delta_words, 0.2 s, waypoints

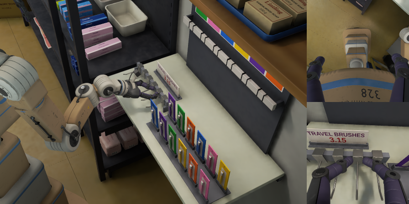R 10 1055 1047, 77 50 40, 46 0 -89, 17, tips 0 -17 146, 0 17 147. L -471 687 1048, 0 100 0, 89 0 -45, 126, tips 0 75 146, 0 -74 147. Base. Camera 1124, 1 73 68, 100 -1 0

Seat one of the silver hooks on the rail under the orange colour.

R right 2 down 22 away 2 tipright 1 close 1t500500500i500500500 L right 1 up 1 tipaway 0 B500500500
